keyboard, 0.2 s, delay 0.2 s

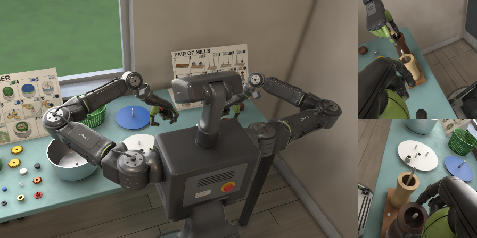R 264 921 1006, 0 97 -25, -100 0 0, 30, tips 16 16 124, 16 76 125, 6 45 62, -10 42 56, -22 42 51. L -3 861 901, 12 92 -36, -95 0 -32, 24, tips 17 -19 107, 17 -74 108, 7 -44 74, -10 -41 66, -21 -39 60. Base. Camera 1079, 4 67 74, 100 -6 0

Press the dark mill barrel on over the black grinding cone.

R> f6 w1 x15
